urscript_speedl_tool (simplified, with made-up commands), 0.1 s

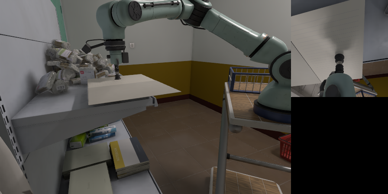R -102 102 543, 1 100 0, -38 0 93, 0. Camera 1243, -1 30 95, 100 3 0

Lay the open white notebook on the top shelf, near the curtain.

speedl(in_tool([0.159, -0.008, 0.062, 0.00, 0.00, 0.00]), a=5)
rq_move(255)
